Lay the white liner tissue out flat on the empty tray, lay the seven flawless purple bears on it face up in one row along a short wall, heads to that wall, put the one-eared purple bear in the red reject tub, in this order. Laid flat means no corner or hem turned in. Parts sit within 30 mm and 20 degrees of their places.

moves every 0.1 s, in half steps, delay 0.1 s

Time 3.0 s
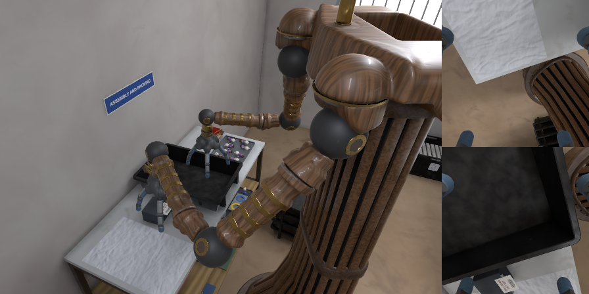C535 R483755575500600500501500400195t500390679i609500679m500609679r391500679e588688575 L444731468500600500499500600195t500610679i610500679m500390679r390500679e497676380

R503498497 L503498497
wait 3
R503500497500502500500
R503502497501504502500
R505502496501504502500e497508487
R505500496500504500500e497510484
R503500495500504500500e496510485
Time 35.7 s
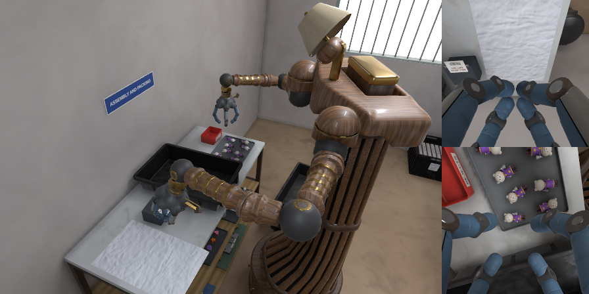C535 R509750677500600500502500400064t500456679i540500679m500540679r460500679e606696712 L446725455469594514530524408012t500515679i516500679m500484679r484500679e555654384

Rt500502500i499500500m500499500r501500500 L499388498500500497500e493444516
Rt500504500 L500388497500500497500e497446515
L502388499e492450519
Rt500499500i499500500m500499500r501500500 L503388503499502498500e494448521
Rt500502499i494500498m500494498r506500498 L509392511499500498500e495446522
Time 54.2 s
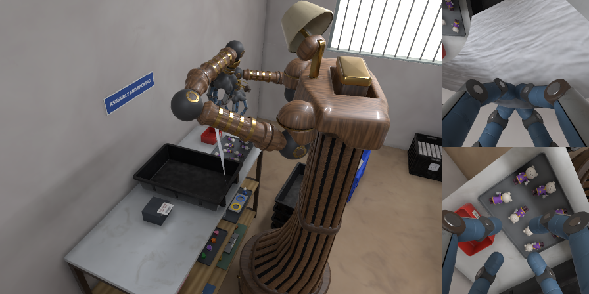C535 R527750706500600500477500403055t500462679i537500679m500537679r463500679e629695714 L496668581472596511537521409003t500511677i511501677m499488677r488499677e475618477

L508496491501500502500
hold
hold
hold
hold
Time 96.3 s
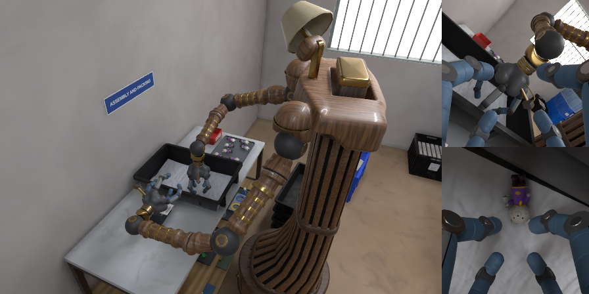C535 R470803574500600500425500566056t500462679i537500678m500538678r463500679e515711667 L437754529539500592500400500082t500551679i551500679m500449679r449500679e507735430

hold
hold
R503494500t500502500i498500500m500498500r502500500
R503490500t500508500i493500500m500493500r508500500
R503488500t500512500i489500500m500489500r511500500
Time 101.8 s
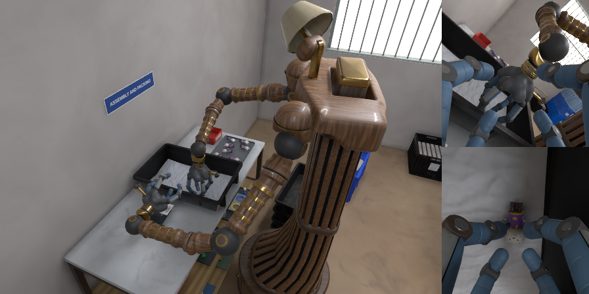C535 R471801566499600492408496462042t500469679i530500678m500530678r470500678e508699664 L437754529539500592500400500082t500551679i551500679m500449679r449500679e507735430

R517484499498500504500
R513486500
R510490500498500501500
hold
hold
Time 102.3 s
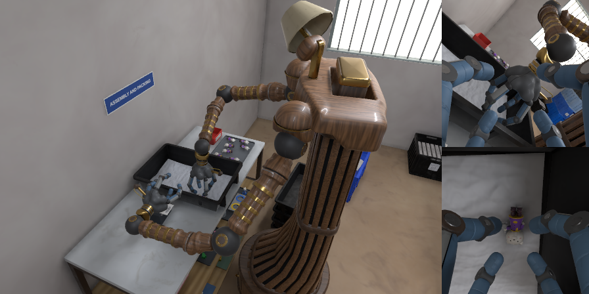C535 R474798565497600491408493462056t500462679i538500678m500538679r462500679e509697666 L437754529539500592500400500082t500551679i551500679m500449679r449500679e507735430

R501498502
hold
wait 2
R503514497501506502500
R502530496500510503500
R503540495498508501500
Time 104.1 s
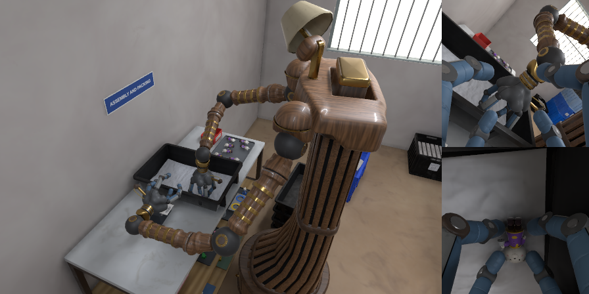C535 R474809564495600491406492467043t500470679i532500679m500533679r467500679e509703663 L437754529539500592500400500082t500551679i551500679m500449679r449500679e507735430

Rt500501499i499500499m498496498r503501498
Rt500504497i497500497m498491495r508501496
Rt500503497i498498497r510501496
Rt500503498i498499498m498493497r507501497
Ri499499500r506502498
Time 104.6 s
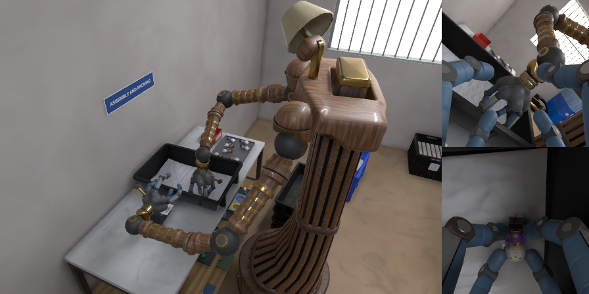C535 R474809564495600491406492467037t500474679i527501678m502531679r470499679e509703663 L437754529539500592500400500082t500551679i551500679m500449679r449500679e507735430

Rm497494498
hold
hold
R501476507
R497454518
R478450543503500497500i498500498m499495498r504500498e500460523
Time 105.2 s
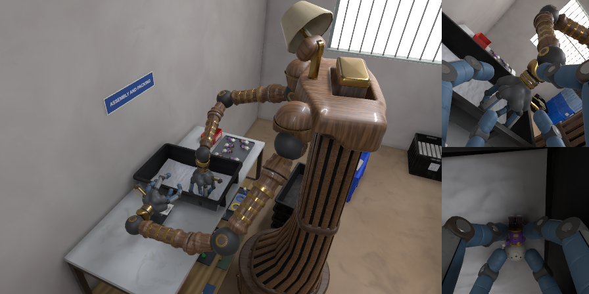C535 R474807564495600491406492467035t500475678i527500678m501529678r472500678e509703664 L437754529539500592500400500082t500551679i551500679m500449679r449500679e507735430

R460460565507500497500t500501500i497500499m501497499r503499499e499456521
R447478581510498497500t500499502i500500502m501502502r498499502e501466517
R443492585512498496500t500502502i499500502m501499502r501500502e500472513
R441496586513498494500t500503501i498500501m500499502e497476505
R441498586515498496500t500505500i495500500m500496500r504500500e496480501
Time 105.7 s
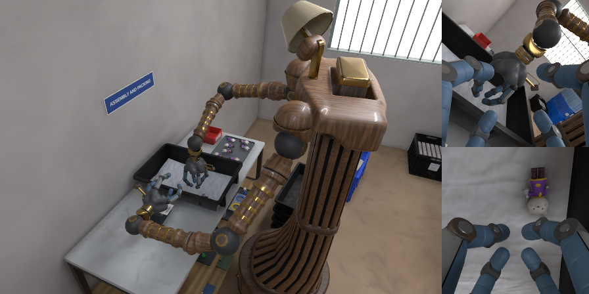C535 R463799582498600498406497466030t500476679i525500679m500526678r475500678e510693670 L437754529539500592500400500082t500551679i551500679m500449679r449500679e507735430

R442498588513500497500t500506500i495500500m500495500r505500500e496486498
R462498561509500498500t500505500i495500500m500495500r505500500e495490497
R486498524t500505500i495500500m500495500r505500500
Rt500506500i495500500m500495500r505500500
R504496499501500502500t500505500i495500500m500495500r505500500
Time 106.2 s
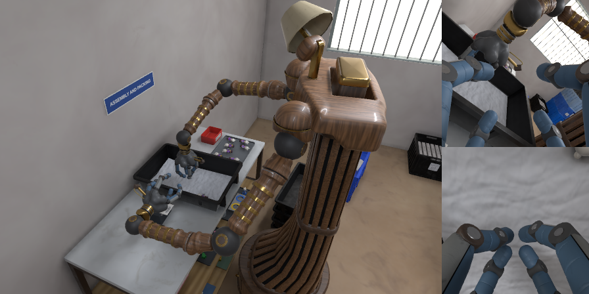C535 R451799600501600507406504465016t500484679i519500679m500520679r481500679e510689671 L437754529539500592500400500082t500551679i551500679m500449679r449500679e507736430

Rt500506500i494500500m500495500r505500500
Rt500506500i494500500m500494500r506500500
R501500502i494500500m500494500r506500500
Rt500504499i493500499m500494499r506500499
R503498500i492499498m500493499r508500498
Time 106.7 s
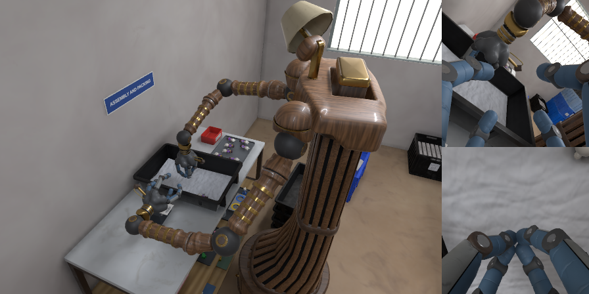C535 R451798599501600507406503465003t500491680i513501681m500513680r486500680e509688671 L437754529539500592500400500082t500551679i551500679m500449679r449500679e507735430

Rt500506497i492499496m500494497r507500496
Rt500507497i491499495m500493496r508500496
hold
Rt500507496m500493496r508499495
Rt500505496i492500495r508500495
R509498492t500498498i499500497m500500498r501500497
R518498481498500501500t500483501i514500499m500514499r486500499
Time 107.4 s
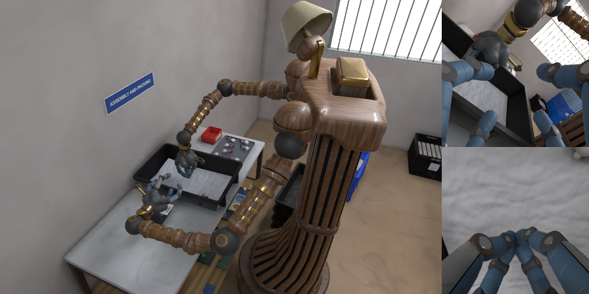C535 R451798599501600507406503465000t500492680i512501681m500511680r488501680e509688671 L437754529539500592500400500082t500551679i551500679m500449679r449500679e507735430

R526498471496498501500t500476501i527500501m500527501r475500500
R528496467496498501500t500475500i525500500m500525500r476500500
R531496462496500501500t500484498
R534498457496500501500i506500499e494504489
R536498453496498501500
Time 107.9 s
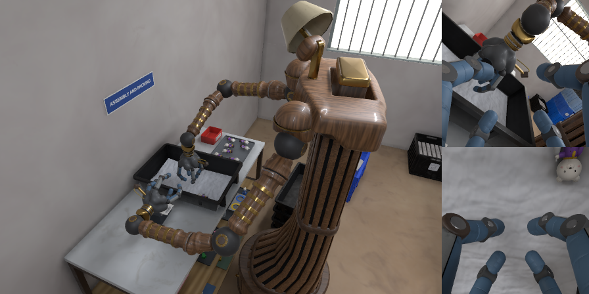C535 R457798591500600504407502464051t500465680i536501680m500535679r464501679e509690670 L437754529539500592500400500082t500551679i551500679m500449679r449500679e507735430

R538496451494498502500r500499500
R538496451493498501500
R538496454
R536496455496500501500e492508483
R533498455494500502500e493508485
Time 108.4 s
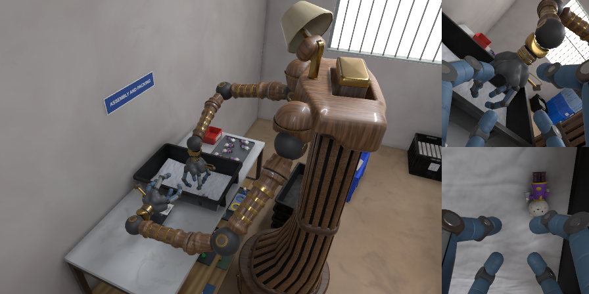C535 R466797578499600500407499463056t500462679i538501679m500538679r462500679e508692667 L437754529539500592500400500082t500551679i551500679m500449679r449500679e507736430

R531498459494498502500
R528498467496498501500
R522498477
R516498482497500500500
R511498488
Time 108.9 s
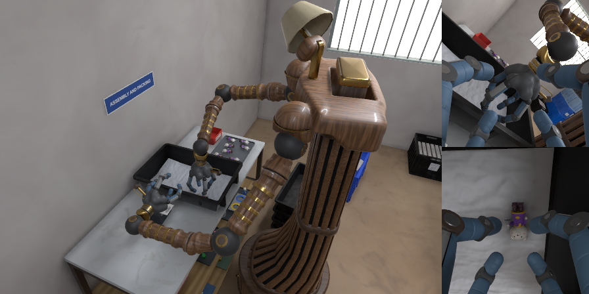C535 R473797567498600496407497462056t500462679i538501679m500538679r462500679e507694664 L437754529539500592500400500082t500551679i551500679m500449679r449500679e507735430

hold
hold
hold
R501516502502496499500
R498534501503492497500
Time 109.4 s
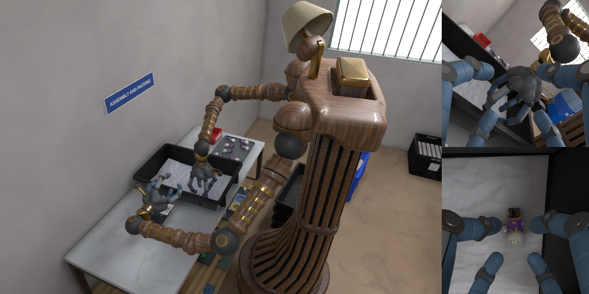C535 R474797566498600496408497462056t500462679i538501679m500538679r462500679e507695663 L437754529539500592500400500082t500551679i551500679m500449679r449500679e507736430

R499544498502492499500e494516479
R500546500
R501536502
R504524502
R503512500
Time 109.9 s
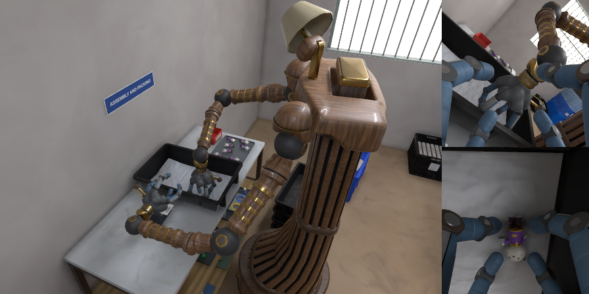C535 R474809565499600497409498458057t500462679i538501679m500538679r462500679e506700660 L437754529539500592500400500082t500551679i551500679m500449679r449500679e507736430

hold
hold
hold
R501500502
Rt500502500i496499499m500498500r503500500
R501500502t500508500i491499499m500492500r508500500
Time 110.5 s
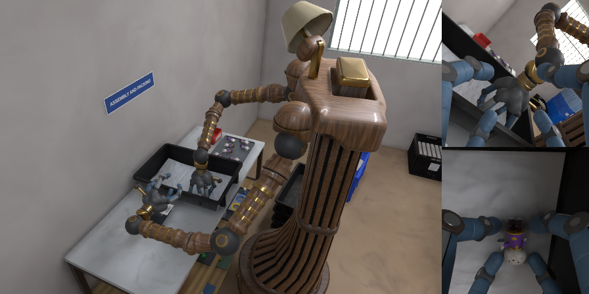C535 R474810565499600497409498458056t500462679i538501679m500538679r462500679e506701659 L437754529539500592500400500082t500551679i551500679m500449679r449500679e507735430

Rt500511500i487499500m500488500r512500500
Rt500511500i488500500m500488500r512500500
Rt500512500i489500500m500501499r499501499
Rt500501499i496500497m499495497r505502497
Rt500501497i494499495m499492495r508502495
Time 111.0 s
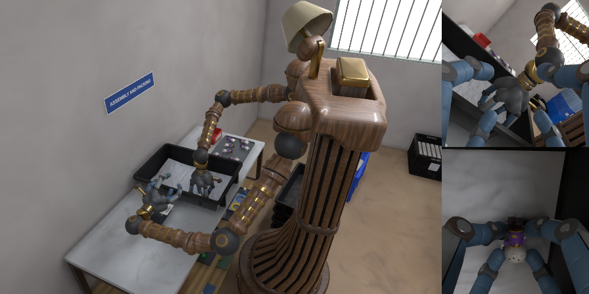C535 R474810565499600497409498458041t500473680i528501681m501533680r468499680e506701659 L437754529539500592500400500082t500551679i551500679m500449679r449500679e507735430

Rm499490496r510501496
Rt500500499i496498498m498494498r507502498
Ri497499498m497496499r505503498
Rt500502499i496499498m497496499r506503498
R503494503i495499497m497494498r507503497
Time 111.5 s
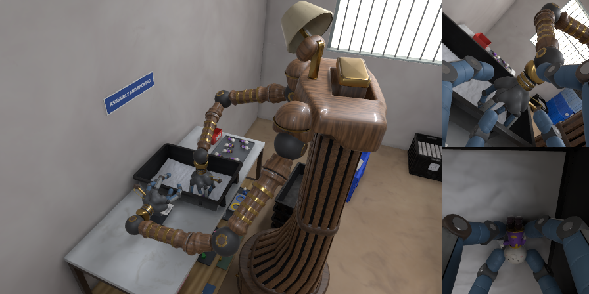C535 R474810565499600497409498458041t500470679i529500679m501531679r469498679e506701659 L437754529539500592500400500082t500551679i551500679m500449679r449500679e507736430

R500476503t500503499
R491456508i495499498r507504497
R464452519498500501500e497470513
R437460530495500504500e501472517
R416476537493502503500e505486516
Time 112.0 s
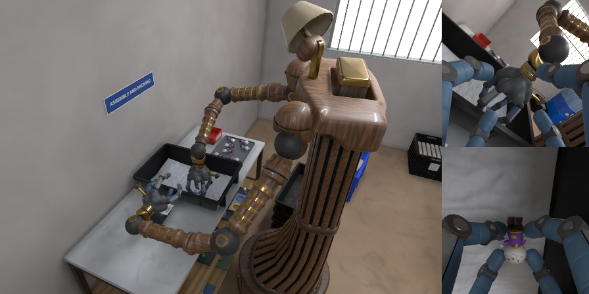C535 R468802568498600496409497458040t500471678i529500678m501531679r469498679e506697662 L437753529539500592500400500082t500551679i551500679m500449679r449500679e507735430

R411492539491502505500e507500512
R406496540489502506500e506506508
R409498540489502506500e505512503
R409498540491502508500e502510499
R409498540491502508500e498512491
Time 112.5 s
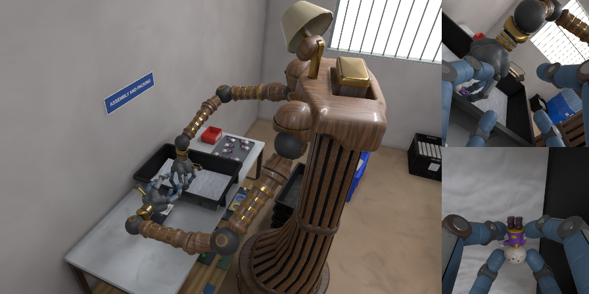C535 R443800578495599487409490460040t500471678i529500678m501531679r469498679e508696665 L437754529539500592500400500082t500551679i551500679m500449679r449500679e507735430

R409496540491502508500e497516487
R409496540491502508500e495518481
R409498540491502508500i495498498m496494498r507504497e491520473
R408500538489502506500e485518463
R411504536491502508500e480518452
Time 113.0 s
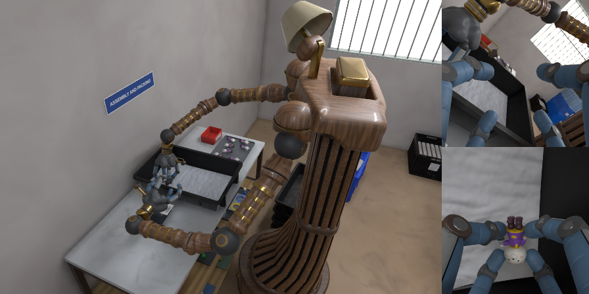C535 R417800589490597478409482463041t500471678i529500678m501531679r469498679e507699662 L437754529539500592500400500082t500551679i551500679m500449679r449500679e507735430

R419512530492502506500
R448530511
R478546495498500504500
R496542488
R501530492t500502499i497498499m497495498r505504498
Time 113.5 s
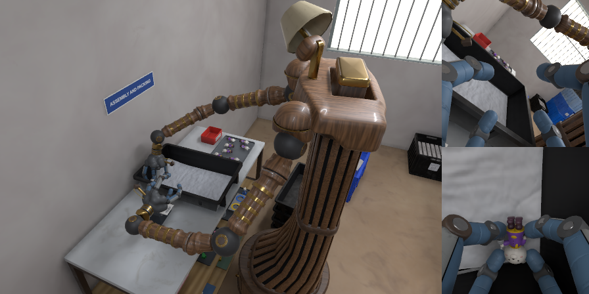C535 R401807592487595473409478464041t500471678i529500678m501531679r469499679e503705649 L437754529539500592500400500082t500551679i551500679m500449679r449500679e507735430

Rt500501500i499499500m499498500r502501500
R504504499t500499500i501500500m500501500r499500500
Rt500498501r498500501
Rt500497500i502500499m499502499r497500500
Rt500496501i502499500m499502500r496500501
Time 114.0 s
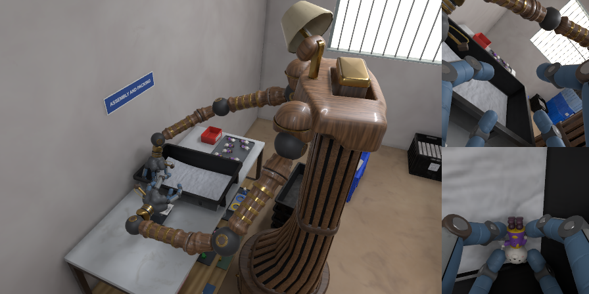C535 R401809592486595473409477464042t500471678i531501679m503533679r469499679e503708646 L437754529539500592500400500082t500551679i551500679m500449679r449500679e507735430

Rt500494501i503499500m499503500r494500501
Rt500493501i503499500m499503500r493500501
Ri502500500
Rt500493502m499500500r493500502
Rt500493503m500499500r493500502
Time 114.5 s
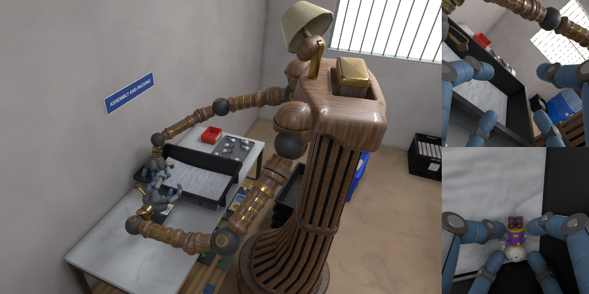C535 R400809591486595474409477464048t500469677i534500679m501537679r466499678e503708646 L437754529539500592500400500082t500551679i551500679m500449679r449500679e507735430

Rr493500502
Rt500493503r493500502
Rt500493503
Rt500493503r494499502
R507500502
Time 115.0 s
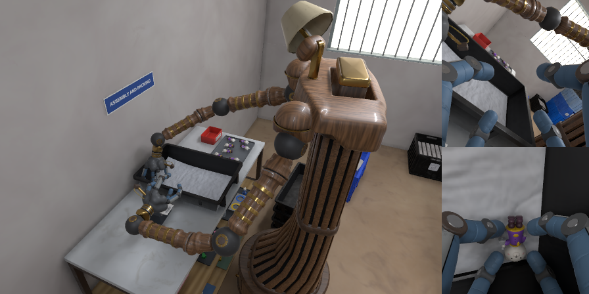C535 R400809591486595474409477464049t500467677i534500679m501536679r464499678e503707646 L437754529539500592500400500082t500551679i551500679m500449679r449500679e507735430

R512480508t500493503r495499503
R517454517500502500500t500490503i503500500m500503500r494500502e504476533
R526428533500510497500t500497500m499502500r500501500e510458556
R540412543499518493500t500501499i503500500r503501498e515450570
R551412551500526490500t500504498r504501498
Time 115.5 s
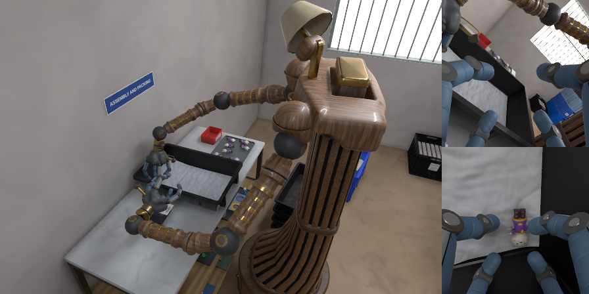C535 R404798596486596475407478469059t500458680i536500679m501537679r458499681e505702656 L437754529539500592500400500082t500551679i551500679m500449679r449500679e507735430

R556420557501530489500
R563430562500530487500
R567438567500530487500e541462570
R572452573501530489500e545462569
R574466576503532487500e549468564
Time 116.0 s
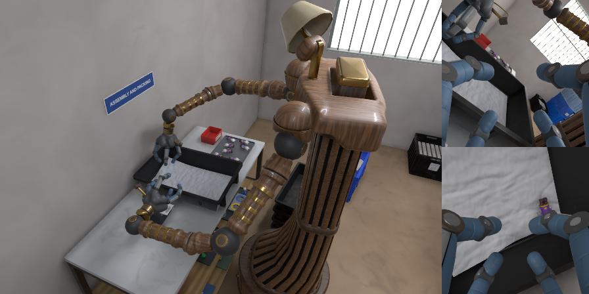C535 R420779613488597479401486496056t500462679i537500679m500537679r461500679e515689679 L437754529539500592500400500082t500551679i551500679m500449679r449500679e507736430

R577482579501532489500e555482561
R578492581501532489500e561490559
R581498581501532489500e562494555
R581500581501532489500e565492553
R581500581502532490500e565490548
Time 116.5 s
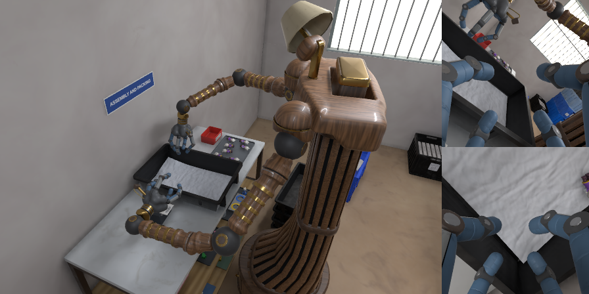C535 R441776634490598484404495526056t500462679i537500679m500537679r461500679e533683697 L437754529539500592500400500082t500551679i551500679m500449679r449500679e507735430

R580498580502530490500e568486546
R578498578502530490500
R577500579504532492500
R578500581504532492500e572490535
R580498580504532492500e568484530
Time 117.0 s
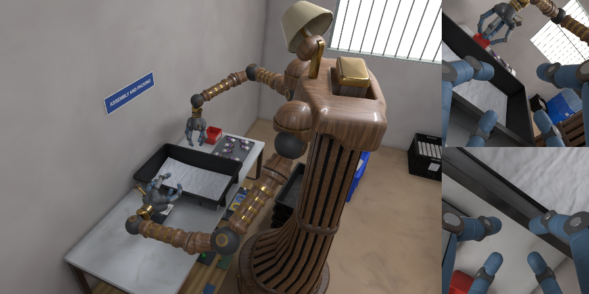C535 R462776656493599489416500554056t500462679i537500679m500537679r461500679e554680711 L437754529539500592500400500082t500551679i551500679m500449679r449500679e507735430

R578498578504532492500e571486528
R578500578505532493500e574486525
R577500579505532493500e570486520
R577500579505532493500e573488518
R577500577503532495500e573490513
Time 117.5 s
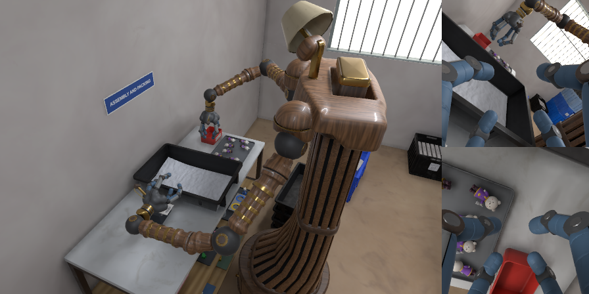C535 R483776678497600494436502577056t500462679i537500679m500537679r461500679e577675719 L437753529539500592500400500082t500551679i551500679m500449679r449500679e507735430

R577504577505532496500e573490511
R577516577506532495500e567496507
R575528573506532495500e559504504
R569540570505532496500e554514500
R567552567505532496500e550524498
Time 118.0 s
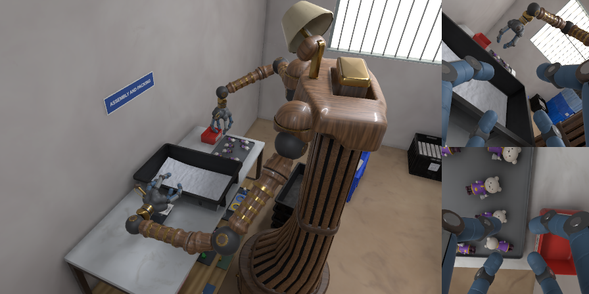C535 R504781699499600499463500593056t500462679i537500679m500537679r461500679e598673722 L437753529539500592500400500082t500551679i551500679m500449679r449500679e507736430

R564558564507530497500e542526497
R556560557506528498500e533528496
R539552538504518499500
R522542518503508500500
R508524504
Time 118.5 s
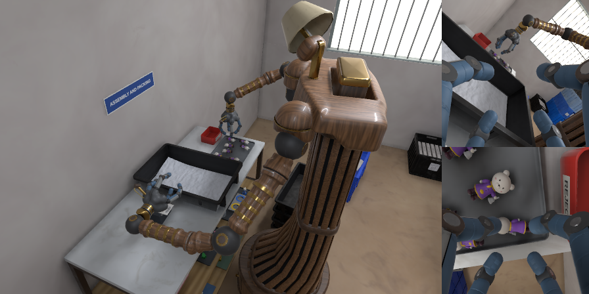C535 R518796714502600503485498599056t500462679i537500679m500537679r461500679e611680721 L437753529539500592500400500082t500551679i551500679m500449679r449500679e507736430

hold
R502498499502500499500
hold
R500500497
R501510494507496499500
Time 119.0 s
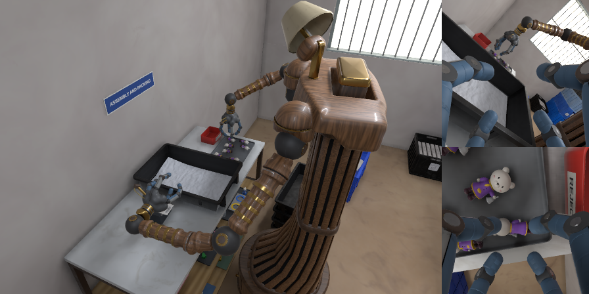C535 R519798714502600503485497599056t500462679i537500679m500537679r461500679e611682720 L437753529539500592500400500082t500551679i551500679m500449679r449500679e507736430

R502522493514492499500
R502530493513492500500
R502534496509494498500
R502530499e480518498
R503522500e489510499
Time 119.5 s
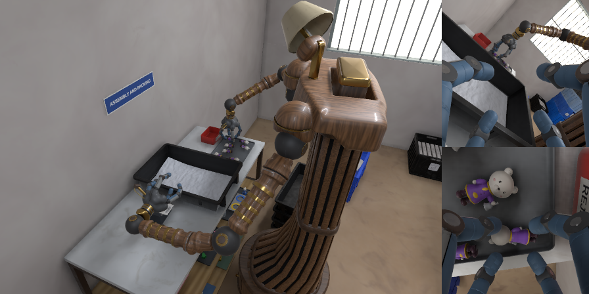C535 R519806713503599512480489597056t500462679i537500679m500537679r461500679e608685720 L437753529539500592500400500082t500551679i551500679m500449679r449500679e507736430

R504518502e493512498
R503518500e493514498
R502510499
hold
R500502500501500502500t500504501i495500500m500494500r506500500
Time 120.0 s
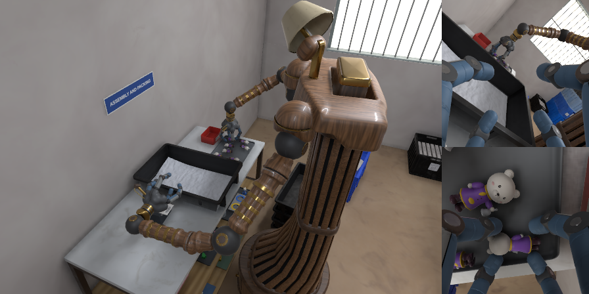C535 R519810714503599512480489597055t500463678i537500679m500537679r461500679e606688720 L437753529539500592500400500082t500551679i551500679m500449679r449500679e507735430

Rt500509501i489500500m500488500r511500500
Rt500510501i489500500m500487500r512500500
Rt500499500i488500500m500497499r500500499
Rt500503498i499500499m499494497r505500497
Rt500506497i498500498m498490495r509499496
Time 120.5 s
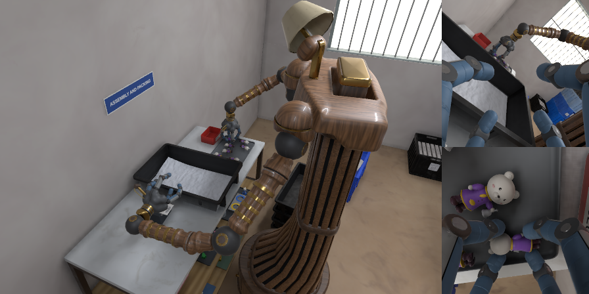C535 R519810714503599512480489597046t500467680i526500679m501532681r466500680e606688720 L437753529539500592500400500082t500551679i551500679m500449679r449500679e507735430

Rt500506498m499491496
Ri498500498r508499497
hold
Ri496501498m502496499r506496498
Rm503499500r505494498
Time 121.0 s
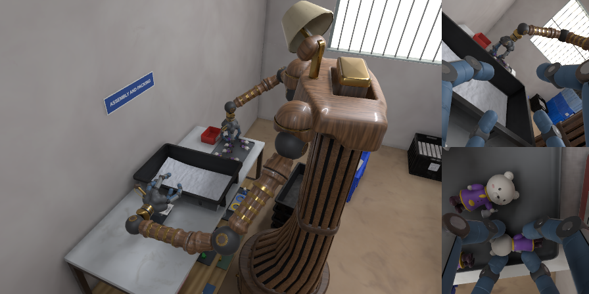C535 R519810714503599512480489597039t500468679i527500678m499527678r469503679e606688720 L437753529539500592500400500082t500551679i551500679m500449679r449500679e507735430

hold
hold
hold
hold
hold
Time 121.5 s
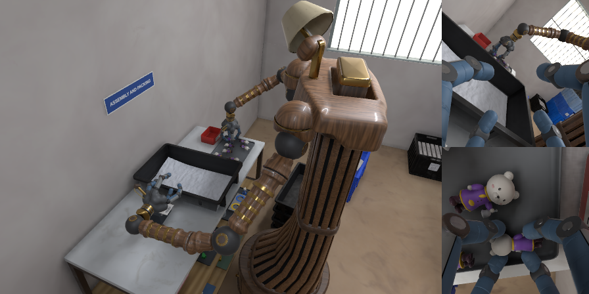C535 R519810714503599512480489597039t500468679i527500678m499527678r469502679e606688720 L437753529539500592500400500082t500551679i551500679m500449679r449500679e507735430

Ri495500498m504499500
hold
hold
hold
hold
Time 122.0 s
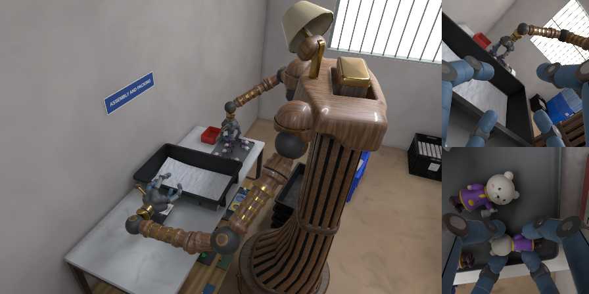C535 R519810714503599512480489597039t500468679i527499678m499527678r469502679e606688720 L437753529539500592500400500082t500551679i551500679m500449679r449500679e507735430

R501478494
R497452484
R486436460500498500500t500505498i499501500m502499500e484468505
R474434436497496500500e465470505
R465444418497496500500e451480503
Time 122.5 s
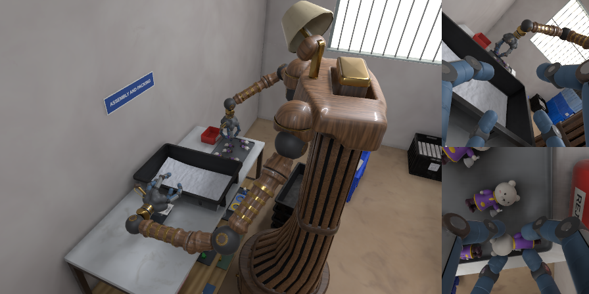C535 R516800708502599512479489597039t500468679i525499677m501527678r469502679e606683721 L437753529539500592500400500082t500551679i551500679m500449679r449500679e507735430

R461456411497496500500i498501499m501500500e444490501
R459460407497496500500e440496499
R460460409497496500500e435500496
R462460408494494499500e434500494
R462460408e428502491
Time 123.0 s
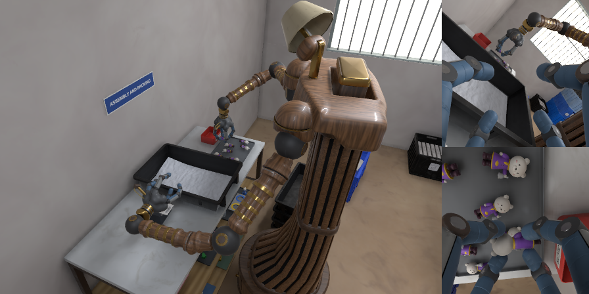C535 R505788684502600510475491596039t500468679i525499677m501527679r469502679e593680721 L437753529539500592500400500082t500551679i551500679m500449679r449500679e507735430

R460460409497496500500i498499499m500500499e427502489
R460460409496494501500e427500487 L504498502
R460460409496494501500e421498482 L513502523
R460460409496496501500e417498477 L525504550499500498500
R461462411496496501500e422500476 L533506576499500496500
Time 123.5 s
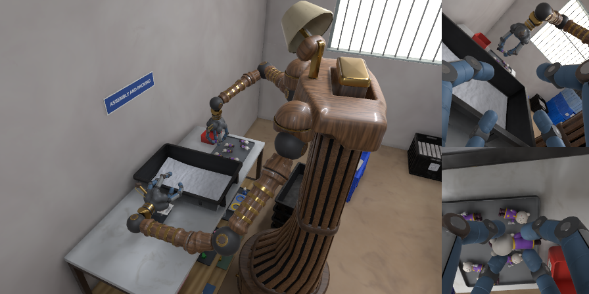C535 R493777659501600506470494595039t500468679i525498677m501527678r469502679e574679718 L439754533539500592500400500082t500551679i551500679m500449679r449500679e507736430

R461462411496494501500e416498470 L540508594498500494500
R461462411497494500500e418500468 L546510602498498494500
R461460411496496501500e419498463 L546508602498498494500
R460460409496496501500e418494458 L545508600
R461460411496494501500e420494454 L545510600497500497500
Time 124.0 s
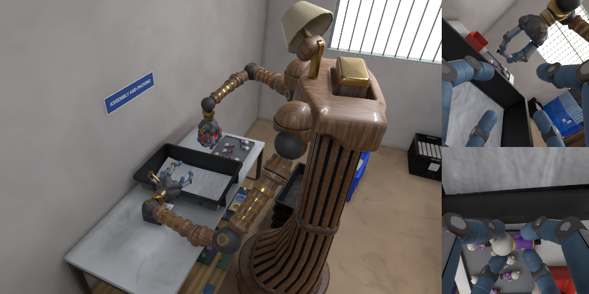C535 R482767634501600503466497594039t500468679i525498677m501527678r469502679e552678710 L449756559539500592495400502082t500551679i551500679m500449679r449500679e509743436

R461462411496494501500e423496452 L545510600498500494500
R463464416e428494453 L543510594498498494500
R473470435498496501500 L535508575
R484478454 L524502552499498498500
R492488478 L514500527
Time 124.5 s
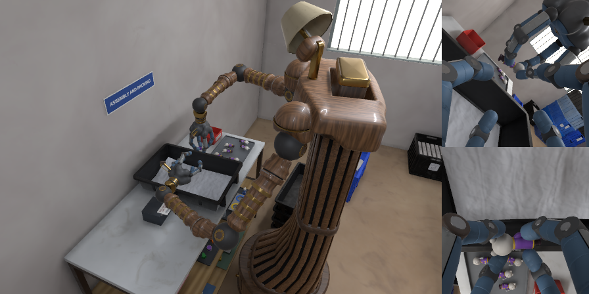C535 R472758613501600501462499593039t500468679i525498677m501527678r469502679e532675698 L460759583539500592491401504082t500551679i551500679m500449679r449500679e508748445

R498496494498500501500
hold
hold
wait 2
L502500499
R503500497 L500500497
